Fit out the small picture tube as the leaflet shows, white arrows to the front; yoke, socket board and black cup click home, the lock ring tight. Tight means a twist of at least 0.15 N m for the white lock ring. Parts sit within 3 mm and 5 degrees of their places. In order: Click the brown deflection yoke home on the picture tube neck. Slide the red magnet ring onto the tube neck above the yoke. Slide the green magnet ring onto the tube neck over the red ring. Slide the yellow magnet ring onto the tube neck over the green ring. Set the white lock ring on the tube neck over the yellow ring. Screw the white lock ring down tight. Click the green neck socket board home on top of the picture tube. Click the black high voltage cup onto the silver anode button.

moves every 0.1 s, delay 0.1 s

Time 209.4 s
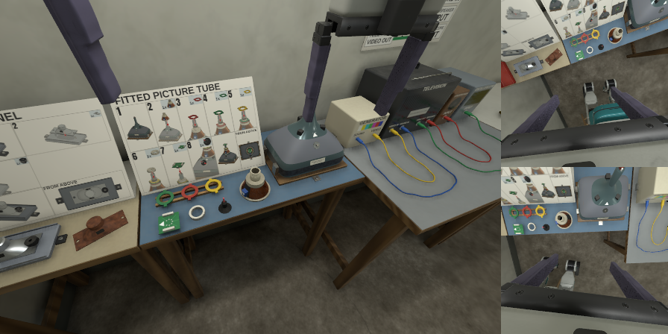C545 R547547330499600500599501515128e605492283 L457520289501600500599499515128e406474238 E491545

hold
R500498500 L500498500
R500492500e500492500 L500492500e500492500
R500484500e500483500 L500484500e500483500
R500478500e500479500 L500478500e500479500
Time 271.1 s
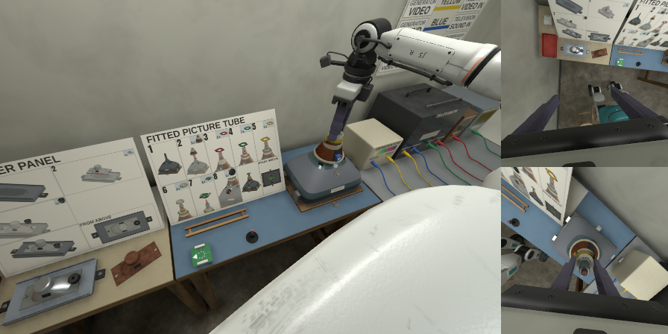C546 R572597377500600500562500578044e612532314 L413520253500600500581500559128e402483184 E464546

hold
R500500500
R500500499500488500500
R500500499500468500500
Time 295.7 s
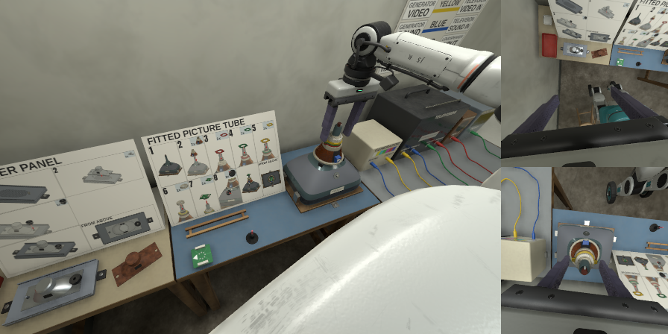C546 R572598377500600500405500469073e612535314 L413521253500600500581500559128e402483184 E464546

hold
hold
R500483500500498500500e499505501 Le503505502
R499466499500495500500
R495458496500489499500
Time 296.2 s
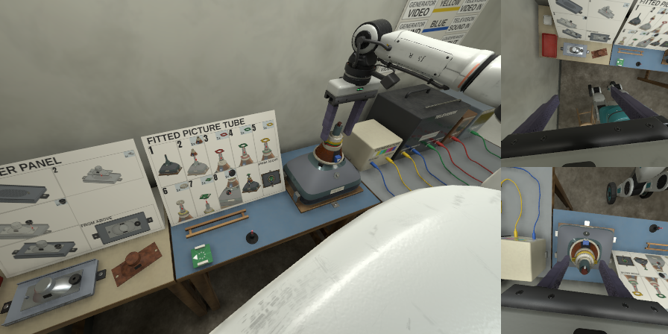C546 R572594377500600500405500468073e612535315 L413520253500600500581500559128e402483184 E464546

R489460492500485499500
R476476483500483500500
R463494474500483500500
R458509471499483500500
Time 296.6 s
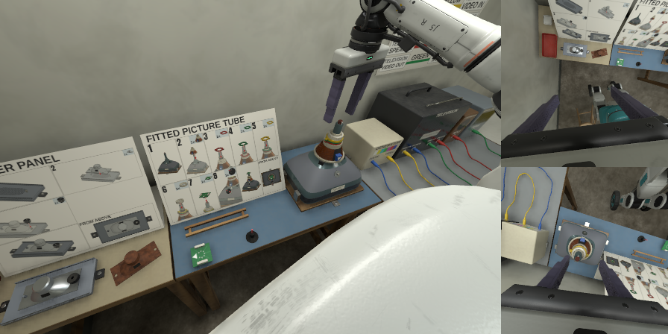C546 R566578373500600500414500449073e610533316 L413519253500600500581500559128e403482185 E464546

R458518471499483500500
R459522471499484500500
R460523471499484500500
R460523472500484501500
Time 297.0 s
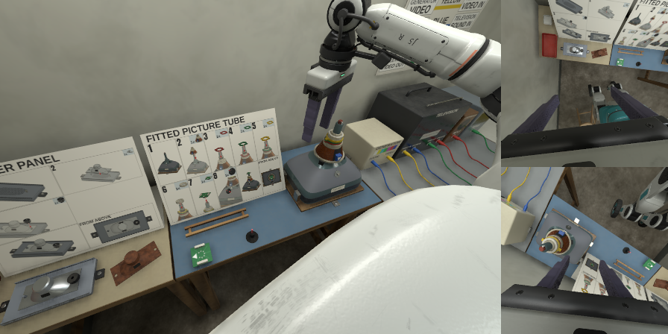C546 R547584360501600500430501428073e607534319 L413519253500600500581500559128e403482185 E464546

R460523472500484501500
R460523472499483501500e481503514
R460523472499483501500e477502515
R460523472500484501500
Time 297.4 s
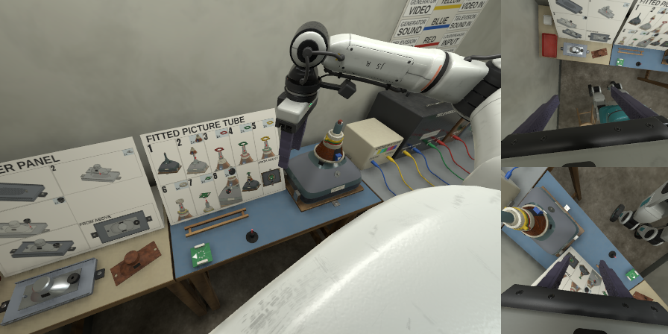C546 R527596346501600500454500411073e597536326 L413520253500600500581500558128e402482184 E464546

R461523472500484500500
R460523472499484500500
R460522472499484501500
R461522472500484501500
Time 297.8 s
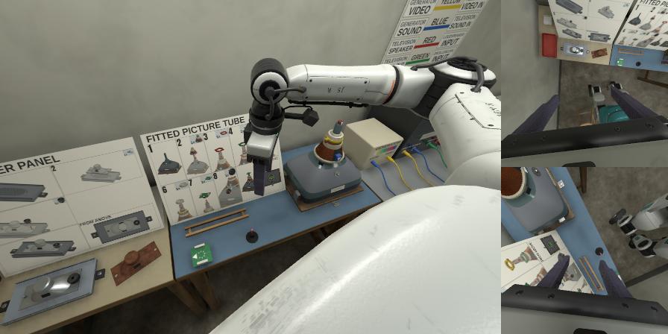C546 R511605335501600500474500403073e586539332 L413520253500600500581500559128e402482184 E464546

R460523472500484501500e459509510
R460523473500484501500
R460522473500483501500
R460522472500483501500
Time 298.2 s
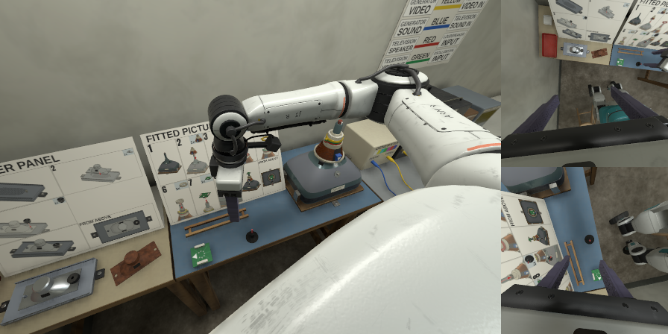C546 R491617321501600500503500400073e562545336 L413519253500600500581500559128e403482185 E464546

R461523472500484501500
R463527474500485500500
R467532477500487500500
R478537484500491501500
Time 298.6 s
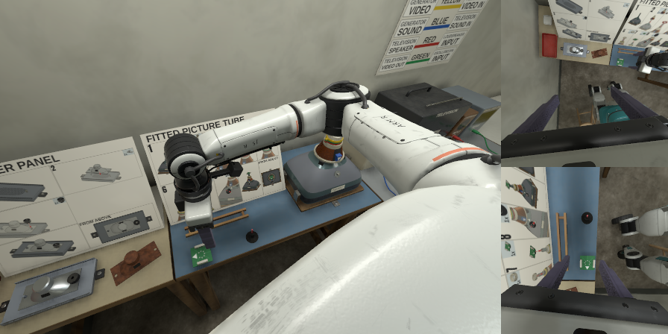C546 R476627310501600500524500403073e546551335 L413519253500600500581500559128e403482185 E464546

R489538493500495501500
R497529498
R500518500
R500508500
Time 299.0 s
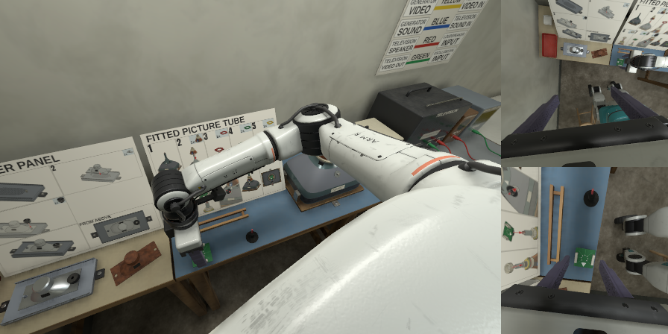C546 R470643306501600500533500406073e538559331 L413519253500600500581500558128e403482184 E464546

R500502500
hold
hold
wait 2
R500510500
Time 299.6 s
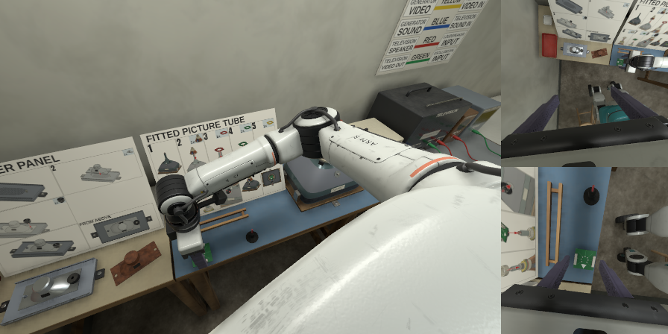C546 R470644306500600500533500406073e538560331 L413519253500600500581500559128e403482185 E464546

R500519499
R500518499
R500511500
R500505500
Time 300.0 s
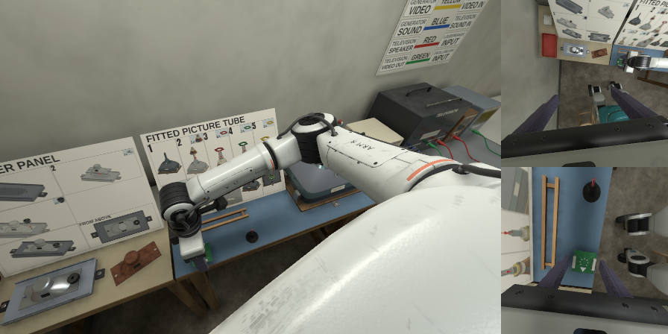C546 R470650305501600500533500406073e538563329 L413519253500600500581500559128e403482184 E464546

hold
R500500500
hold
R500500500500500500460
R500500500500500500460
R500500500500500500460
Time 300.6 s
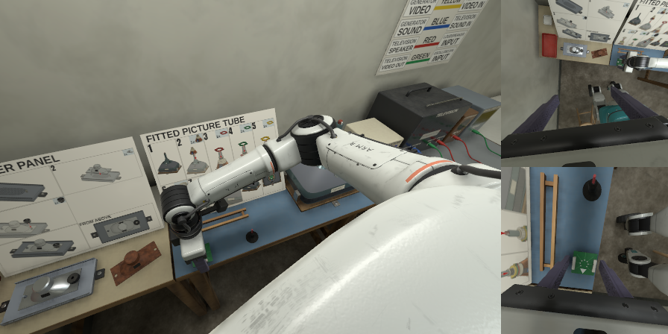C546 R470651305500600500533500406073e538563329 L413519253500600500581500559128e403482185 E464546

hold
R500500500500500500460
R500500500500500500490
R500497500500499500490
R500484500500498500490
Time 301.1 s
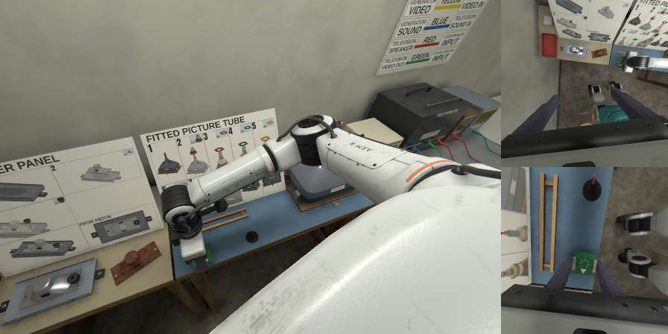C546 R470651305501600500533500406055e538563329 L413519253500600500581500559128e403482185 E464546

R501468501500496500500
R507458505500490500500
R515456510500485500500
R525462518499483499500
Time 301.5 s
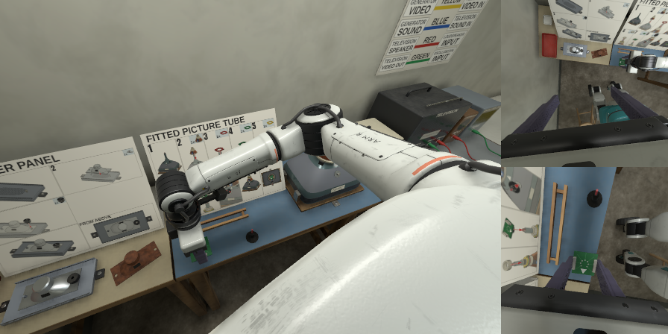C546 R472636307499600501544501410055e543554333 L413519253500600500581499559128e403482185 E464546

R533469524499483499500
R537473526500484499500
R538474526500484499500
R538474527500484499500e543478500
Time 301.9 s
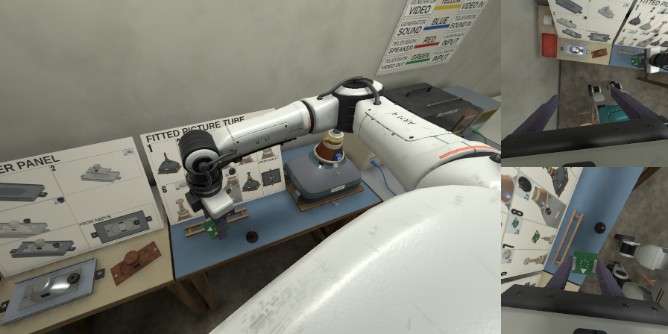C546 R487622317499600500566501425055e562545336 L413519253500600500581499558128e402482184 E464546

R538474527500485499500
R538475527500485499500
R538475527500484499500
R538475527500484499500
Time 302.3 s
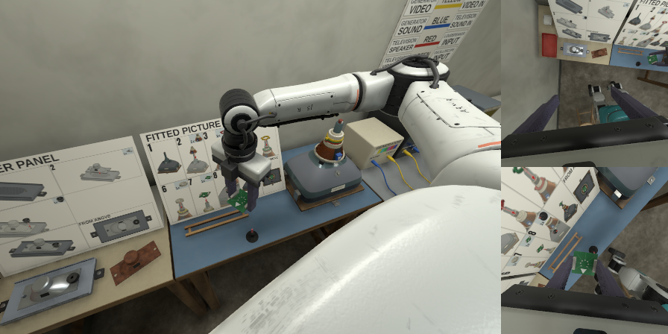C546 R502611328499600500580501440055e577538334 L413519253500600500581499558128e403482185 E464546

R538475527500484499500
R538474527500484499500
R538474527500484499500
R538475527500484499500
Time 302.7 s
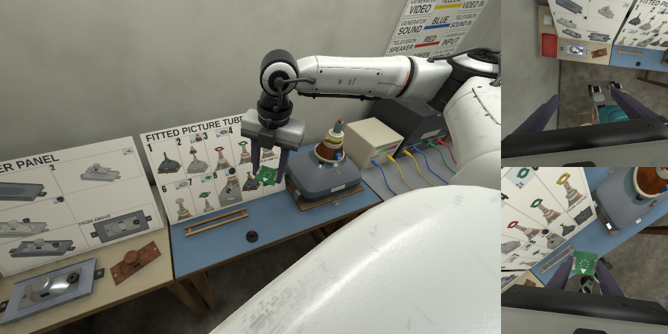C546 R521598341499600500594501465055e596534326 L413519253500600500581499559128e403482185 E464546

R538475526500484499500
R538474527501484499500e518494487
R538474527501484499500e515493488
R538475527500484499500
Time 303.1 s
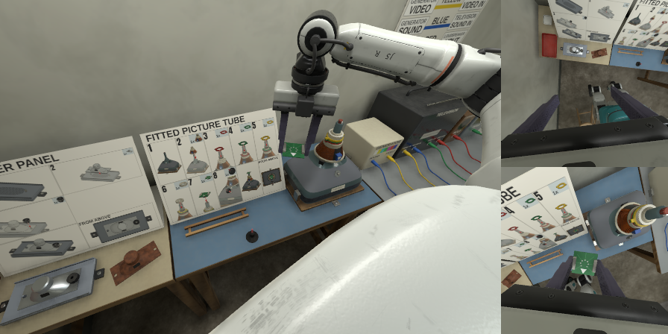C546 R536588352499600500599501486055e604533321 L413519253500600500581499558128e403482185 E464546

R537476527500484499500
R537478527501485499500
R537482527501485499500
R537489526500486499500
